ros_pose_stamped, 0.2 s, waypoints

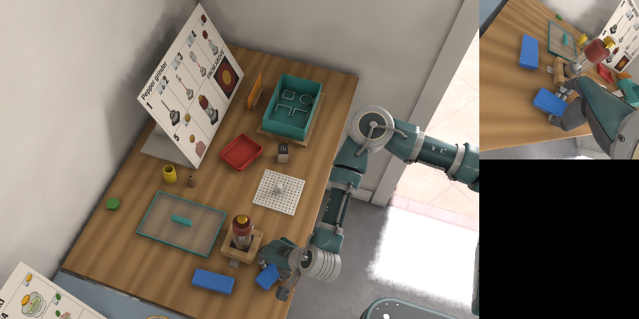R 530 69 16, 0 0 -100, 91 -42 0, 37, tips 16 21 124, 24 72 125, 6 73 125, -10 40 61, -21 39 55. Base. Camera 465 539 1205, 18 -54 -82, -95 -32 0
pose: {position: {x: 0.5303, y: 0.0692, z: 0.0159}, orientation: {x: -0.842, y: -0.539, z: -0.001, w: 0.001}}
gripper: {position: 0.0366}
thumb: {thumb_x: 0.0156, thumb_y: 0.0209, thumb_z: 0.1241}
index: {index_x: 0.0237, index_y: 0.0723, index_z: 0.1252}
middle: {middle_x: 0.0064, middle_y: 0.0725, middle_z: 0.1249}
ring: {ring_x: -0.0097, ring_y: 0.0400, ring_z: 0.0613}
little: {little_x: -0.0206, little_y: 0.0392, little_z: 0.0552}
base: {forward: 0.0000, left: 0.0000, turn_left: 0.000}

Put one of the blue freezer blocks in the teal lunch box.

pose: {position: {x: 0.5304, y: 0.0693, z: 0.0161}, orientation: {x: -0.842, y: -0.539, z: -0.001, w: 0.001}}
gripper: {position: 0.0216}
thumb: {thumb_x: 0.0172, thumb_y: 0.0428, thumb_z: 0.1182}
index: {index_x: 0.0225, index_y: 0.0611, index_z: 0.1230}
middle: {middle_x: 0.0060, middle_y: 0.0613, middle_z: 0.1217}
ring: {ring_x: -0.0097, ring_y: 0.0400, ring_z: 0.0584}
little: {little_x: -0.0205, little_y: 0.0392, little_z: 0.0532}
